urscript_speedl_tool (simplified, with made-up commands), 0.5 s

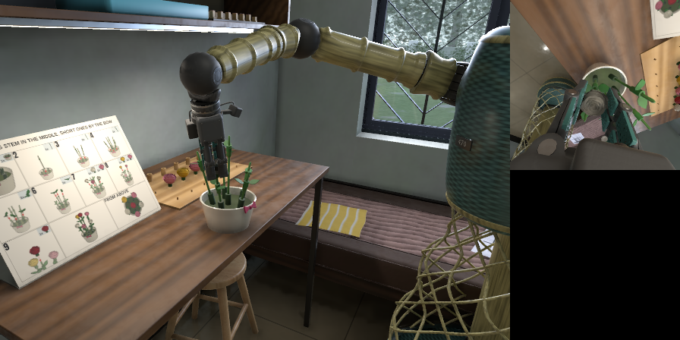R -90 301 847, 8 96 25, -30 -22 93, 36. Camera 493, 1 34 94, 100 -2 0

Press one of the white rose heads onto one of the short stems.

speedl(in_tool([0.000, -0.001, 0.028, 0.00, 0.00, 0.00]), a=5)
rq_move(254)
